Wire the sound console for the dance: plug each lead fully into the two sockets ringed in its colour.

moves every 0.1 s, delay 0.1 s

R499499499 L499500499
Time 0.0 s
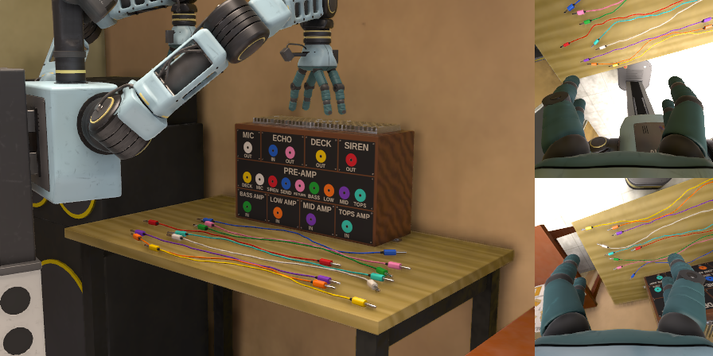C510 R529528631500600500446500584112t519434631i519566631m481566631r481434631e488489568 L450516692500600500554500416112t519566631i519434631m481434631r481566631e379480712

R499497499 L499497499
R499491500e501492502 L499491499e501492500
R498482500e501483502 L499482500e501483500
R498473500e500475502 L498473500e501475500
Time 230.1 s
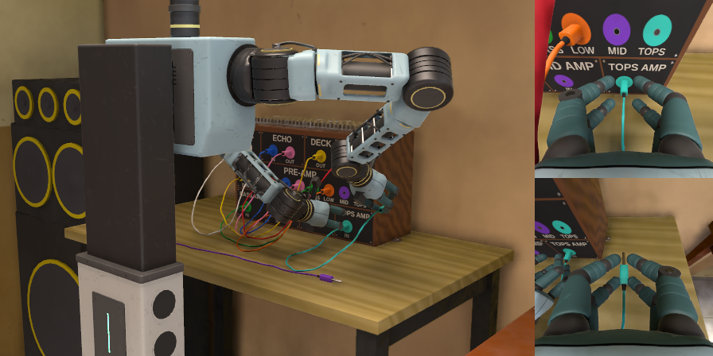C510 R573588664549557565578504438007t519489631i519512631m481512631r481488631e575511575 L546607702561534571576499435024t519520631i519480631m481480631r481520631e461544699

R467479512500501500500 L458468457490491503500
R455471517 L455473466492488503500
R447467520499501499500m500470482r500530482 L451480480494485503500
R444465522499501499500 L446490500497481503500
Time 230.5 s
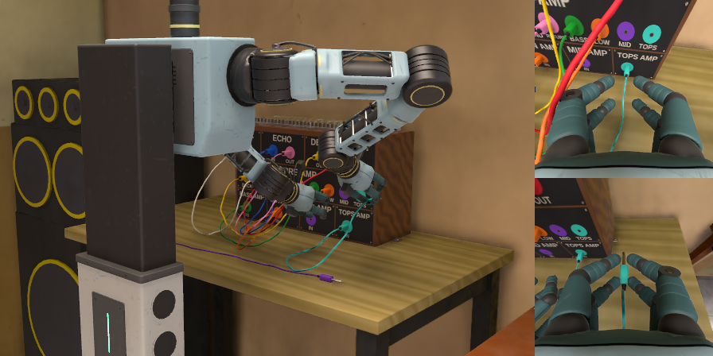C510 R564583667550557565578504437007t519489631i519512631m481512631r481488631e575510581 L532598688553546571582495443024t519520631i519480631m481480631r481520631e458542703

R446466523499501499500 L442497515498478502500
R460473525499502499500 L442502524499477502500e481505511
R477481526 L445504526499477502500e501477514
R497492530 L445504528500477503500e514458514
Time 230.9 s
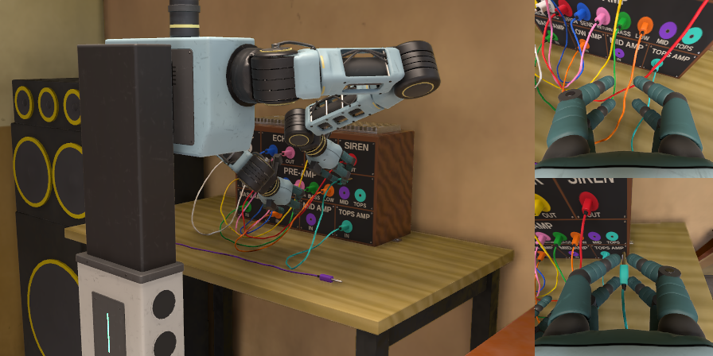C510 R547571675551558564577502436007t519489631i519512631m481512631r481488631e573507598 L513596691535550579593495463024t519520631i519480631m481480631r481520631e453544706

R515502533500501499500 L443504530500476503500e514454514
R525514533 L440503532500474504500e502465514
R526525530500501499500m500469482 L438504532499474504500e490476516
R519532525r500531482 L440504531499475503500e483482517
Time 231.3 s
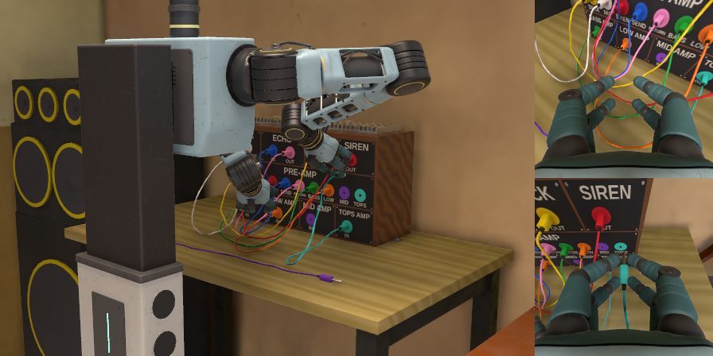C510 R549571686553558562576501435007t519489631i519512631m481512631r481488631e570507605 L494597701512551585599497488024t519520631i519480631m481480631r481520631e455531712

R512537521 L445504528499477502500e478488517
R505534516500500500500 L457503522499481502500
R501529512 L471502514499487502500
R499520507 L484501507
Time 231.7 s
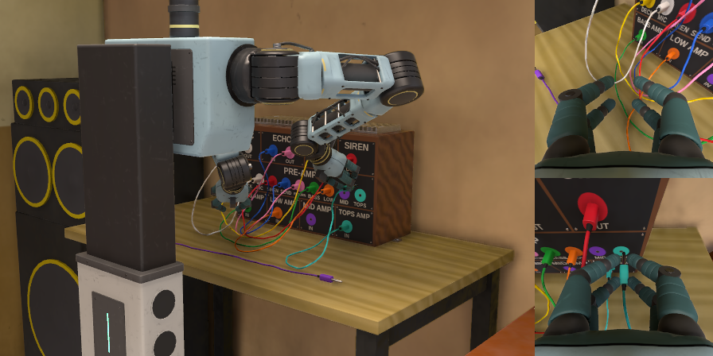C510 R554581694554558562575500434007t519489631i519512631m481512631r481488631e568513610 L477598709491552585599500511024t519520631i519480631m481480631r481520631e449527717

R499513503m500469481r500531481
L497500500
L498499500500499500500
hold
